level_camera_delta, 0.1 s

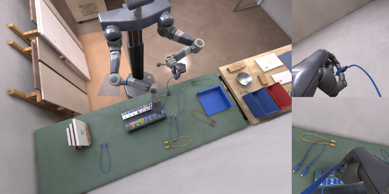R 137 1090 274, 27 96 -4, -6 -2 -100, 0, tips 15 38 124, 16 56 126, 7 45 63, -10 43 56, -22 41 51. L 213 727 394, 14 0 -99, -7 100 -1, 1, tips 20 -35 106, 19 -56 107, 6 -45 63, -10 -43 56, -22 -42 50. Base. Camera 2131, 1 94 35, 100 -1 0

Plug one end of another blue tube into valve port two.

R489533484498499502500t501509497i502492498m500500500r500500500l501499501 L491549498500500500499t502485492i503515490m500500500r500501500l501500500 B500500500
